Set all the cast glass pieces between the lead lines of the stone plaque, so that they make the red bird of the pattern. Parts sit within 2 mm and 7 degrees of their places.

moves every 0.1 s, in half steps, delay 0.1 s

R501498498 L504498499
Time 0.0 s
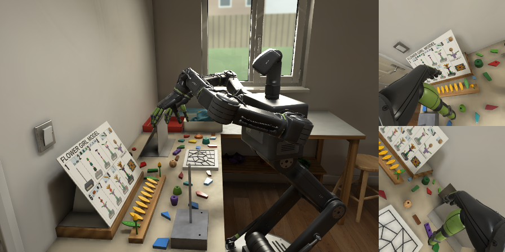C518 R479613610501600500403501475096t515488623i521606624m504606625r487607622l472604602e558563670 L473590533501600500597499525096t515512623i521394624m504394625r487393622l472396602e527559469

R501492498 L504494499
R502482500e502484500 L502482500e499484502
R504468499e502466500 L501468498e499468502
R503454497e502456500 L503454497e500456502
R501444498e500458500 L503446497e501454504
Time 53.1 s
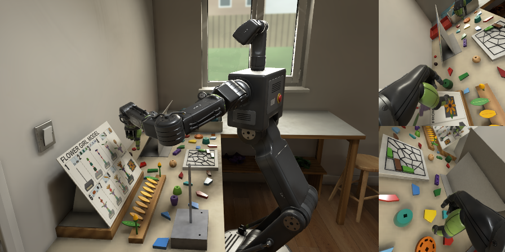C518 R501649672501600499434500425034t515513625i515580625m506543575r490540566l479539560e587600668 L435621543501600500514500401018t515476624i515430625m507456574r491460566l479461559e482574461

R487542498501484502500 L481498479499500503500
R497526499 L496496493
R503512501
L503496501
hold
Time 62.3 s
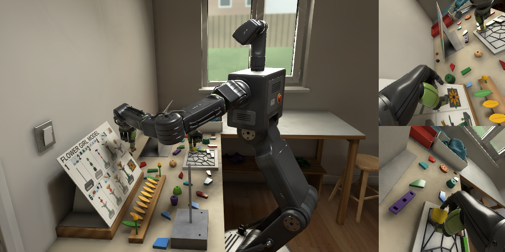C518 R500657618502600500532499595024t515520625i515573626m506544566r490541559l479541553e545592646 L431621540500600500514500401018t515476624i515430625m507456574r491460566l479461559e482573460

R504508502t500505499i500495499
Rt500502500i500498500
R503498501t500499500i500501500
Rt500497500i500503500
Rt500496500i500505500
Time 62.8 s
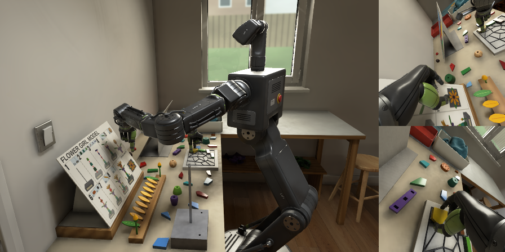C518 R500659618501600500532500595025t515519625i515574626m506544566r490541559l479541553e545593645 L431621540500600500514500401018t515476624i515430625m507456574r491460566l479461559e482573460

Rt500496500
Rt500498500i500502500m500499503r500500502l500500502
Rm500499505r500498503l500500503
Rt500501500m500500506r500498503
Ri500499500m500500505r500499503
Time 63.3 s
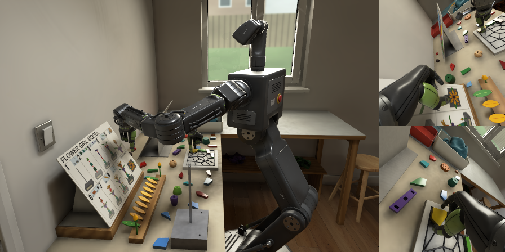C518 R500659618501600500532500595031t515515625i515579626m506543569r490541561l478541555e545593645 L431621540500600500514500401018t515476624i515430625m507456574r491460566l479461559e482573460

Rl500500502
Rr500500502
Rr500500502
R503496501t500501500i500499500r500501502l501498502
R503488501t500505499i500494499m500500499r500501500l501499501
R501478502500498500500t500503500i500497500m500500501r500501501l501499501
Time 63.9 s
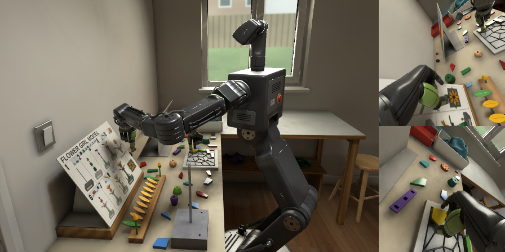C518 R500659618501600500532500595030t515516625i515578626m506543574r490539565l478540558e545593645 L431621540500600500514500401018t515476624i515430625m507456574r491460566l479461559e482573460

R498468508500492500500t500504499i500495499m500501500r500501500
R492462518500482500500t500500501i500501500m500500501r500500501
R480472537500462500500i500501500
R470486556500446500500t500499500e513454543
R465494568500436500500e522450550
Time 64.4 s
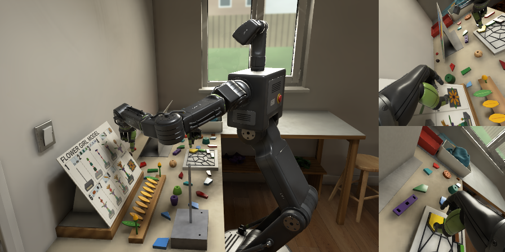C518 R497652622501600500517500598025t515519625i515574625m506543574r490540566l479539560e546588650 L431621540500600500514500401018t515476624i515430625m507456574r491460566l479461559e482573460

R459496574498432501500e530454552
R458500572498432501500e539462552
R462504570499434503500e539470544
R470516556499444503500e532482532
R480528541499458503500
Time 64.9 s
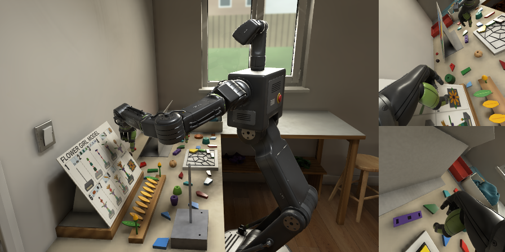C518 R486652641502600500458500591025t515519624i515575625m506543574r490540566l479539560e554576663 L431621540500600500514500401018t515476624i515430625m507456574r491460566l479461559e483573460

R490526522501476502500
R497518506
R502510499
hold
R503500501498500501500
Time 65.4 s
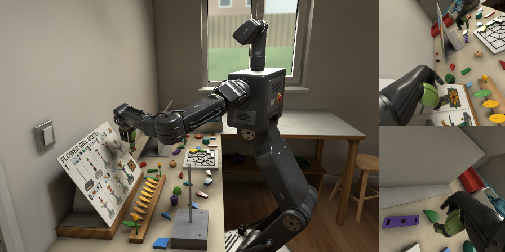C518 R483658646501600501441500580025t515519624i515575625m506543574r490540566l479539560e557577666 L431622540500600500514500401018t515476624i515430625m507456574r491460566l479461559e483573460

hold
hold
hold
hold
R497506499
R492518498
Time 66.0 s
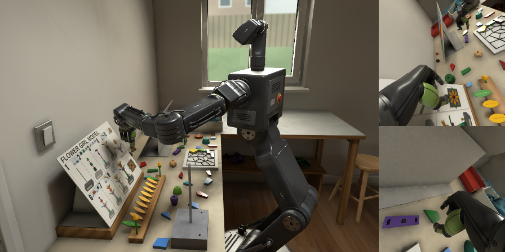C518 R483658647501600500441500580025t515519624i515575625m506543574r490540566l479539560e557577666 L431621540500600500514500401018t515476624i515430625m507456574r491460566l479461559e483573460

R492526498
R495528499501498502500
R500526500
R502522499
hold
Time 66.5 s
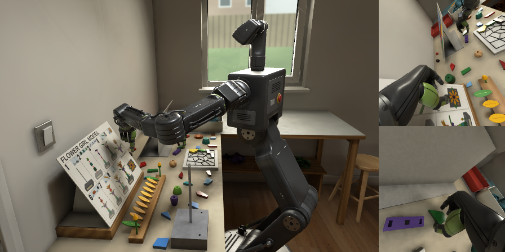C518 R481665646501600501440500580025t515519624i515575625m506543574r490540566l479539560e556582663 L431622540500600500514500401018t515476624i515430625m507456574r491460566l479461559e483573460

R504504500
Rt500505500i500496500
hold
Ri500496500
Rt500504500i500495500
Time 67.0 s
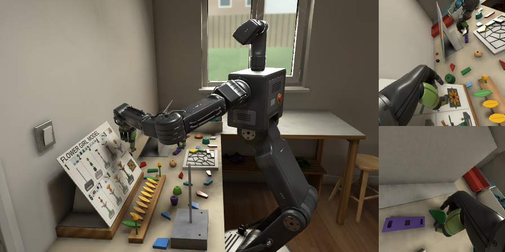C518 R480666646500600501440499580021t515522624i515573625m506543574r490540566l479539560e556582663 L431621540500600500514500401018t515476624i515430625m507456574r491460566l479461559e482573461

Rt500504500
Rt500504500i500495500
Rt500504500i501494500
Rt500504500i501493500
R505506497t500502499i501495499
Rt500504499i501492498m500500497r500500497l500500498
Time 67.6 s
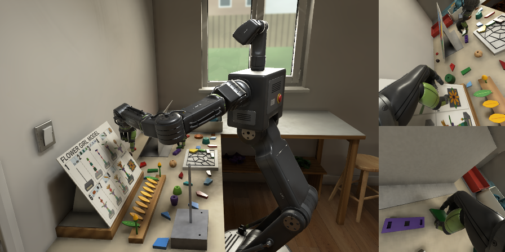C518 R480666647500600502440499580015t515527624i515571626m506543574r490540566l479539560e556582663 L431621540500600500514500401018t515476624i515430625m507456574r491460566l479461559e482573460

Rl500500497
Rt500505499i501492499m500500497r500500497
Rm500500497r500500497l501500497
Rm500500497r500500497
Rm500500497l500501498
R507504496
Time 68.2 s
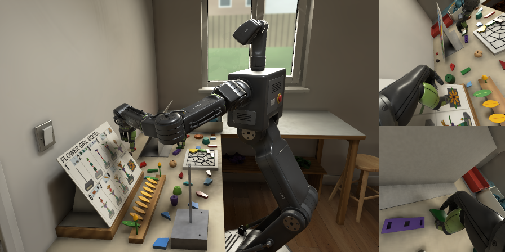C518 R480666647500600501440499580015t515527624i515570626m506543569r490540561l479539555e556582662 L431621540500600500514500401018t515476624i515430625m507456574r491460566l479461559e482573460

R507496496m500501498r500501499l500501499
R507484496e498486504
R508462493499496498500t501505499i501494499r500501499e499472510
R514446485500490500500t501505499i500495499m500500501
R530440464500476500500r500501500
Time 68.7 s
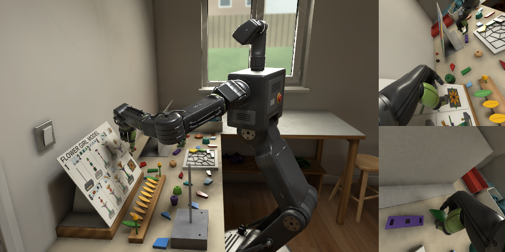C518 R481661645501600501438500579015t515527624i515569626m506544566r490541560l479541554e556580664 L431622540500600500514500401018t515476624i515430625m507456574r491460566l479461559e483573460

R544444445500464500500l500500501
R558460428500456500500e526472525
R568478417499450498500e522482518
R571490411497446499500e519490512
R570496409498446501500e514498508
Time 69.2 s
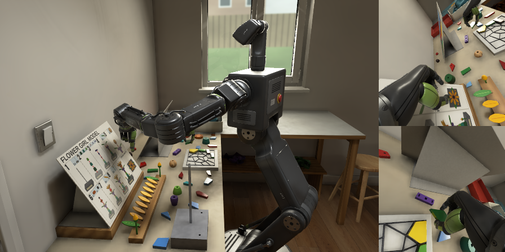C518 R495651628501600501414500551015t516527624i515570626m507544567r490542560l478541555e562572670 L431621540500600500514500401018t515476624i515430625m507456574r491460566l479461559e483573460

R571498411500448500500i501494499e506502503
R571500411499448498500i501495499e500502500
R569500412497448499500e496504498
R571500411498448501500e488508491
R568502417500450500500e481508488
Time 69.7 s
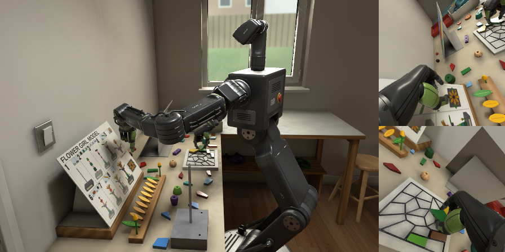C518 R513651604500600501400500504015t516527624i515570626m507544567r490542560l478541555e564572671 L431622540500600500514500401018t515476624i515430625m507456574r491460566l479461559e482573460

R561508426499452498500e480510486
R548516443499462498500e483514487
R533520461498474501500e490520487
R517518481498486501500e495514491
R509514495
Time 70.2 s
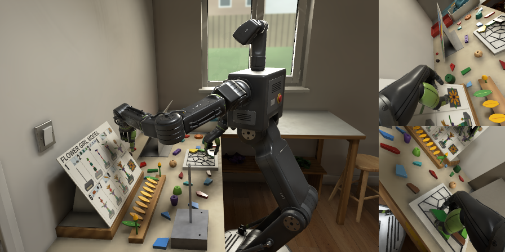C518 R525655588500600501405500469015t516527624i515570626m507544567r490542560l478541555e559576667 L431621540500600500514500401018t515476624i515430625m507456574r491460566l479461559e482573461

hold
R503500501500500500500
hold
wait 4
R498502501
R498506504501498502500
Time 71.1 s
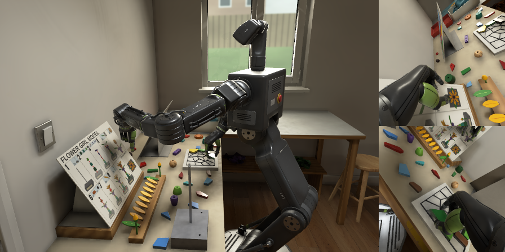C518 R526656588500600501405500469015t516527624i515570626m507544567r490542560l478541555e559578667 L431621540500600500514500401018t515476624i515430625m507456574r491460566l479461559e482573461

R499510503
R501512502
R503512501
R503510501t500503499i500496499
Rt500501500i500499500
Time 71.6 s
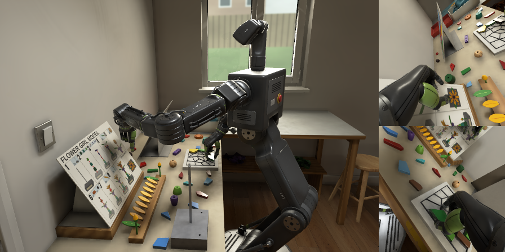C518 R525659588499600501405500468015t516527624i515570626m507544567r490542560l478541555e560579667 L431621540500600500514500401018t515476624i515430625m507456574r491460566l479461559e482573461

Rt500499500i500501500
Rt500497500i500503500
Ri500503500
hold
Rt500498500i501500500m500500503r500500502l500500502
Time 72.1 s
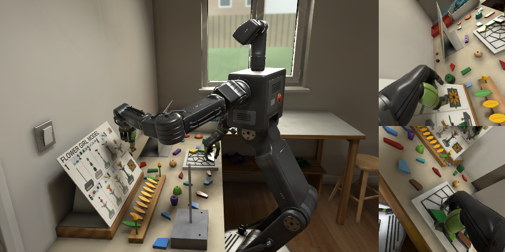C518 R525660588499600501405500468020t515524624i515573626m506544567r490542560l478541555e560580667 L431621540500600500514500401018t515476624i515430625m507456574r491460566l479461559e482573461

Ri500499500m500499505r500498503l501499503
Rm500500505r500498503l501498503
Rr500499503l500499503
Rm500500502l500500502
Rr500500502
R503490501
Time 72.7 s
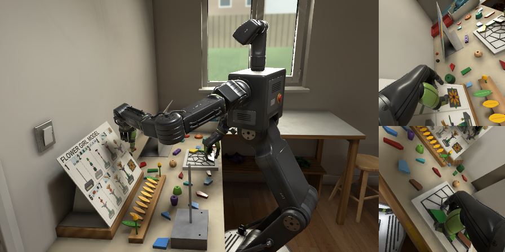C518 R525660588499600501405500468021t515522624i515572626m507544573r490540564l478539559e560580667 L431621540500600500514500401018t515476624i515430625m507456574r491460566l479461559e482573461

R503480501
R505466504500496500500
R511456512500492500500e504454516
R521456529500482500500e531442533
R532464548497472499500e569442548
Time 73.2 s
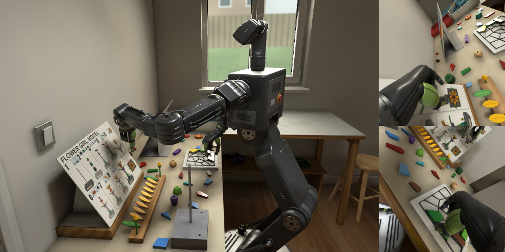C518 R526653590499600501406500465021t515522624i515572626m507543574r490540566l479539559e560574669 L431621540500600500514500401018t515476624i515430625m507456574r491460566l479461559e482573461

R540478562497464499500e598450554
R542490566498460501500e599454545
R533496553498468501500e570460526
R520496535498480501500e546472515
R510498517499490498500e523486508
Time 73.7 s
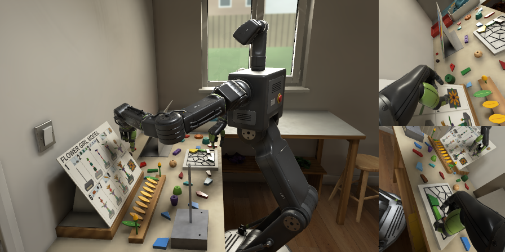C518 R535649605499600501421500439021t515522624i515572626m507543574r490540566l479539559e582561680 L431621540500600500514500401018t515476624i515430625m507456574r491460566l479461559e482573461

R506500506499496498500e511498503
R503498501
hold
hold
hold
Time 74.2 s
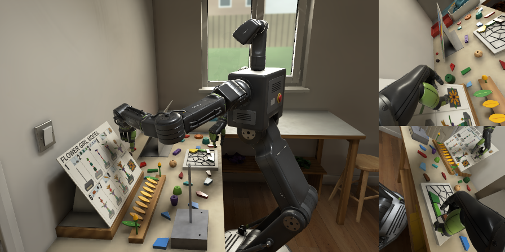C518 R536649607500600500424500435021t515522624i515572626m507543574r490540566l479539559e585560681 L431622540500600500514500401018t515476624i515430625m507456574r491460566l479461559e482573461

B500497503
B500489513
B501476528
B502464543
B504453555
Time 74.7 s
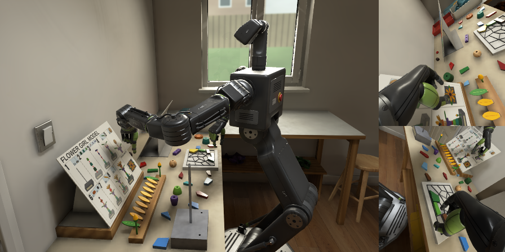C518 R536649609500600500428501431021t515522624i515572626m507543574r490540566l479539559e583560685 L435622536500600501519500402018t515476624i515430625m507456574r491460566l479461559e489573461

B504446563
B505441569
B505439572
B506439572
B505442568
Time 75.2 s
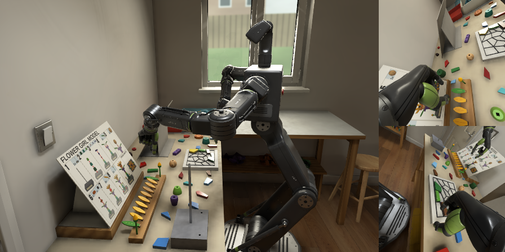C518 R538649624500600500444500417021t515522624i515572626m507543574r490540566l479539559e565560708 L455621530500600500540500408018t515476624i515430625m507456574r491460566l479461559e526573468

B504448561
B503456552
B503467539
B502479525
B500492511
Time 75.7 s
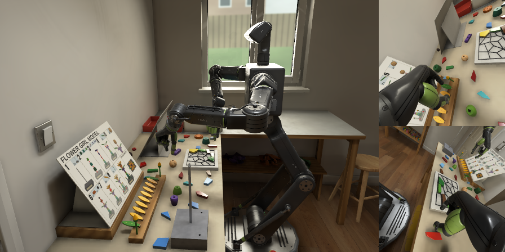C518 R535649637500600499464500407021t515522624i515572626m507543574r490540566l479539559e544560724 L475621529500600500559500419018t515476624i515430625m507456574r491460566l479461559e557573482

hold
hold
hold
hold
hold
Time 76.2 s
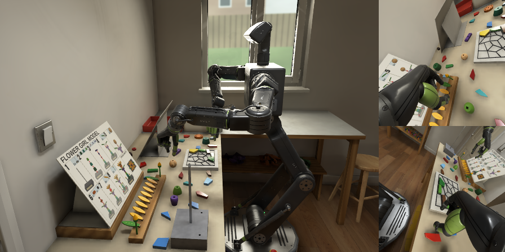C518 R535649636500600500465500406021t515522624i515572626m507543574r490540566l479539559e542560725 L476622526500600500560500420018t515476624i515430625m507456574r491460566l479461559e560573483

hold
hold
hold
R502494502t500505500i500494500
R502488510500498500500e510490510
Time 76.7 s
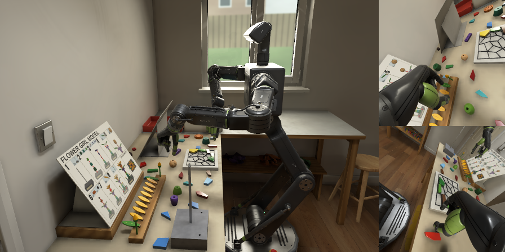C518 R535649637500600500465500406020t515522624i515572626m507543574r490540566l479539559e542560725 L476622527500600500560500420018t515476624i515430625m507456574r491460566l479461559e559573483

R502482532500490500500t500501500i500498499e524474524
R503480550498484500500t500504499i501494498m500500499r500501499l500500499e534452526 L502496504
R503486552498486502500t500499500i500499500m500500501r500500501l500499500e528446520
R501494546498488502500t500503500i500496500m500500499r499500500l500500499e524458516
R501498544500488500500t500504499i500496499m500500497r500500497l500500498e532482520
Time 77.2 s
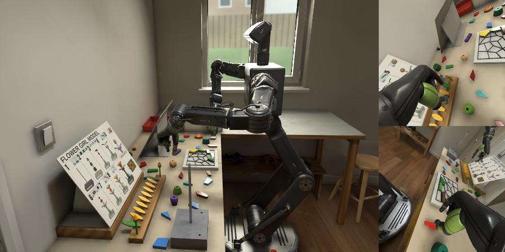C518 R535645647500600500474500403013t515527624i516565625m507543574r490540566l479539559e549552730 L476621527500600500560500420018t515476624i515430625m507456574r491460566l479461559e559573483

R499498546500488500500i500495499r500500497l501500497e542496526
R501498546500488500500t500499501i500503501m500500502r500500502l501500501e548502529
R501498552502488502500i499505501m500500502r500500502l500500502e552506527
R501500558502484502500m499500502r500500502l500500502e564520531
R503500560500482500500m499500501l500500501e572532531
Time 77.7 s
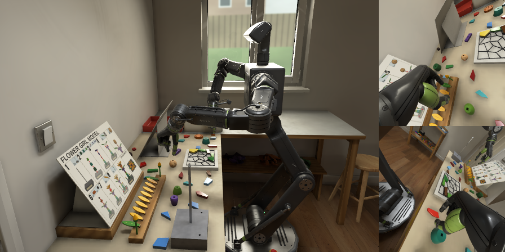C518 R535645660500600500485500401011t515528625i515565625m507543573r490540565l479539559e561550737 L476621527500600500560500420018t515476624i515430625m507456574r491460566l479461559e559573483

R505500562500482500500e572534527
R503502582500478502500e578534523 Le500502500
R501506608500472502500e578530515
R503520620500470500500e552520507
R503536616502468500500
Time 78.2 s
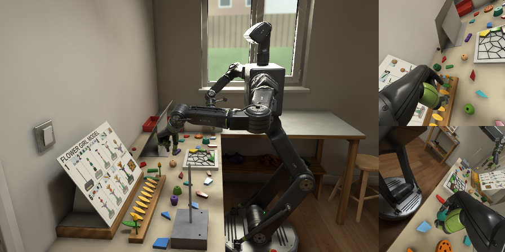C518 R535646682500600499506499400012t515528625i515566625m506543574r490540566l479539559e581559744 L476621527500600500560500420018t515476624i515430625m507456574r491460566l479461559e559573483

R501546594502472500500
R501552568502480500500
R500542538502488500500
R502528514
R502512502
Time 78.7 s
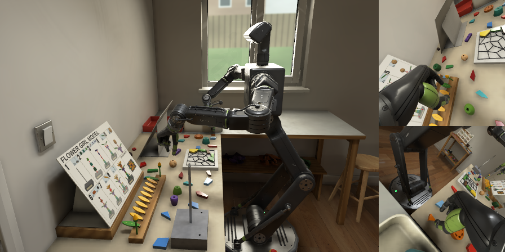C518 R535657700501600498524498403012t515528625i515566625m506543574r490540566l479539559e581562744 L476621527500600500560500420018t515476624i515430625m507456574r491460566l479461559e559573483

R502504500
hold
hold
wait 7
R504506502502500500500
R506516504
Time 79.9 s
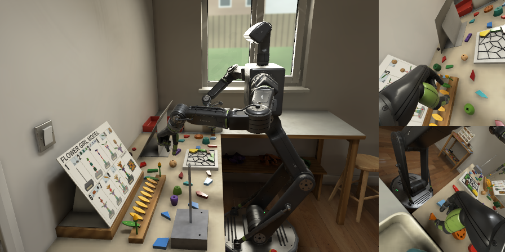C518 R535659700501600499524499403012t515528625i515566625m506543574r490540566l479539559e580563744 L476621527500600500560500420018t515476624i515430625m507456574r491460566l479461559e559573483

R508526504
R506528504502502500500
R502526502
R502520500
R502510500
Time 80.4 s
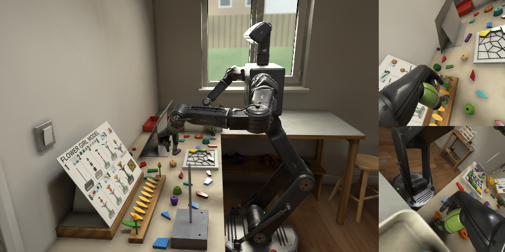C518 R536665701501600500524500403012t515528625i515566625m506543574r490540566l479539559e578565743 L476621527500600500560500420018t515476624i515430625m507456574r491460566l479461559e559573483

hold
Rt499506499i500496500
hold
Ri500496500
Rt500504500i501495500
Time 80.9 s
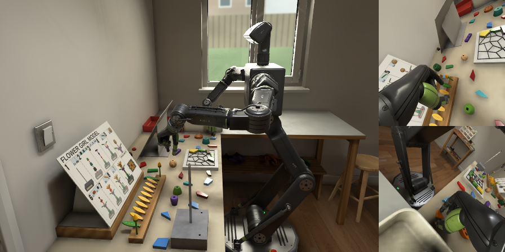C518 R536666701501600501523500403008t515531624i515565625m506543574r490540566l479539559e577565743 L476621527500600500560500420018t515476624i515430625m507456574r491460566l479461559e559573483

hold
Rt500503501i501494500
Rt500503500i501493499
Ri501492499
Rt501504498i501494498
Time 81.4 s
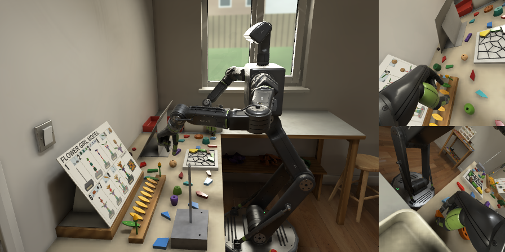C518 R536666701501600500523500403002t515535625i516562626m506543574r490540566l479539559e577565743 L476621527500600500560500420018t515476624i515430625m507456574r491460566l479461559e559573483

Rt501505498i501493498m500500498r500501498l500501498
Rt501506498i501493498m501500497r500500497
Rt500506499r500500497l501500497
Rt500505499m500500497r500500497l500500498
hold
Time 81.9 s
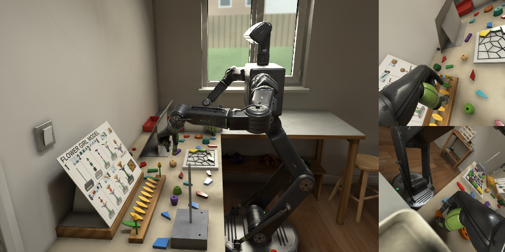C518 R536666701501600500523500403001t515536624i516561626m507543572r490540563l479540557e577565743 L476621527500600500560500420018t515476624i515430625m507456574r491460566l479461559e559573483

hold
R502492504m500500498r500501499l501500499
R502480502
R498458490500506502500
R494442478500516502500
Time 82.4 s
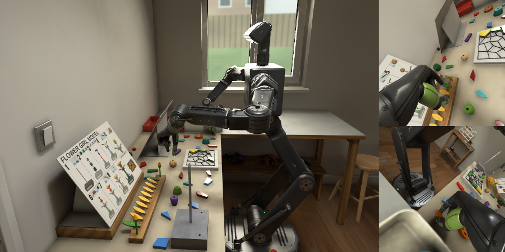C518 R536664701501600500523500403001t515536624i516560626m506544568r490541561l479540555e578565743 L476621527500600500560500420018t515476624i515430625m507456574r491460566l479461559e559573483

R487438454500534500500
R479446432500550500500
R473464420500556500500
R473482416498556500500
R477492422498550500500
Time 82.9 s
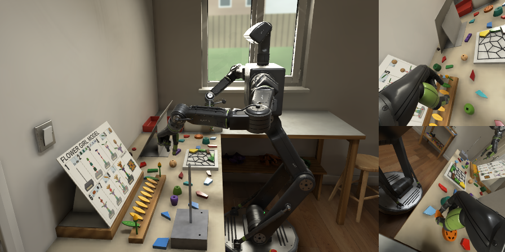C518 R532651688500600502490502401001t515536624i516560626m506544568r491541561l479540555e585561745 L476621527500600500560500420018t515476624i515430625m507456574r491460566l479461559e559573483

R481494436498542500500
R483496444498538500500
R485498446498536500500e476520494
R487500446500536500500e478536492
R485500448500536500500e476544488
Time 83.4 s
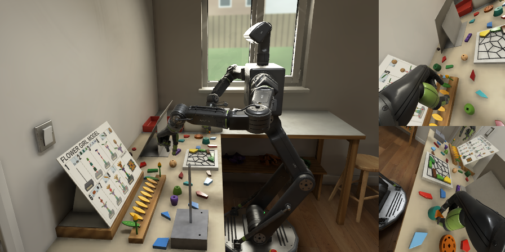C518 R526651670501600501453501412001t515536624i516560626m506544568r491541561l479540555e577563743 L476621527500600500560500420018t515476624i515430625m507456574r491460566l479461559e559573483

R481498446500538500500e474554484
R479498438500544500500e462564474
R473500422502554500500e439584457
R467500408502564502500e417598433
R465500402500568502500
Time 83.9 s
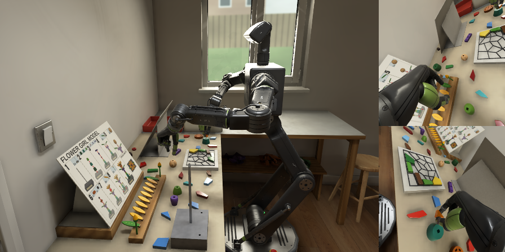C518 R520651653501600501422502438001t515536624i516560626m506544568r491541561l479540555e567579737 L476621527500600500560500420018t515476624i515430625m507456574r491460566l479461559e559573483

R465500404500566502500
R467500404502566502500
R467502404504566502500e426580351
R469506408502566502500e442564345
R473512420502558502500
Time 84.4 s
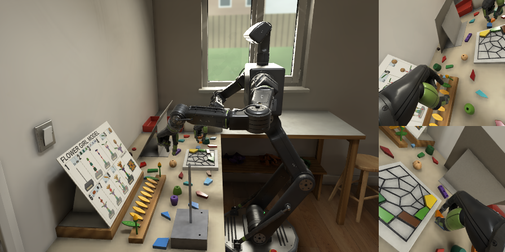C518 R511651627500600500400501495001t515536624i516560626m506544568r491541561l479540555e545605706 L476621527500600500560500420018t515476624i515430625m507456574r491460566l479461559e559573483

R481522442502544500500
R490522466502528500500
R496518488502512502500
R500510498500504502500
hold
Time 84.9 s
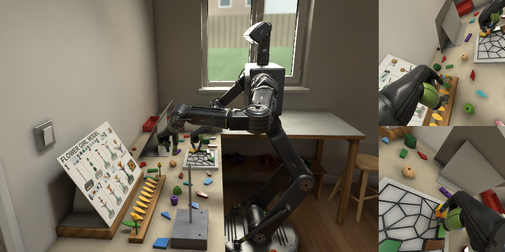C518 R506655613500600501405500530001t515536624i516560626m506544568r491541561l479540555e541613682 L476621527500600500560500420018t515476624i515430625m507456574r491460566l479461559e559573483

hold
Rt502506499
hold
hold
hold
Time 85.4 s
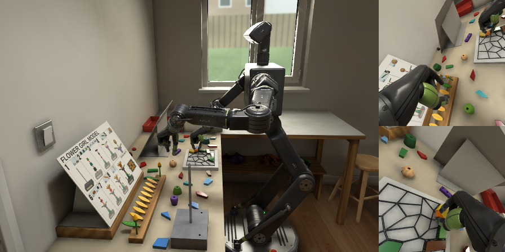C518 R506656612500600501405500530001t516535625i516560626m506543568r491541561l479540555e541614682 L476621527500600500560500420018t515476624i515430625m507456574r491460566l479461559e559573483

hold
hold
hold
R502498504
hold
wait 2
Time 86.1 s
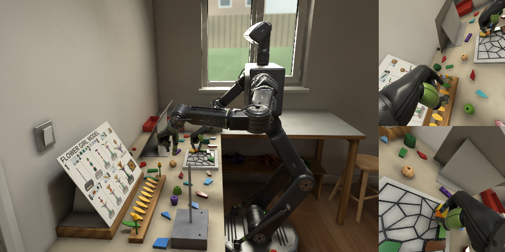C518 R506656613500600501405499530001t516535625i516560626m506543568r491541561l479540555e541614682 L476621527500600500560500420018t515476624i515430625m507456574r491460566l479461559e559573483

R502500504
R504502508
R504504508t500506498
R504504504500500498500
R502504502
R502502500t500504499i500496499
